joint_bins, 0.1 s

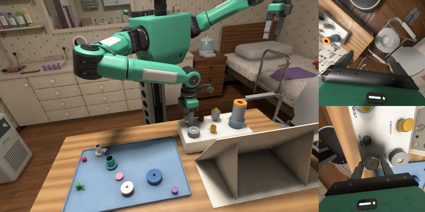R joints 95 50 -111 118 -95 73 5, 497 -228 106, -1 0 -100, 89 -46 -1, 53. L joints 121 39 -102 92 -66 97 -129, 597 212 414, 0 0 -100, 0 100 0, 110. Torso joints 644. Base. Camera 927 -697 579, -69 49 -53, 62 78 -8

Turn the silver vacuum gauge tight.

130 126 124 128 129 126 83 122 128 128 128 128 128 128 128 255 129 128 128 128
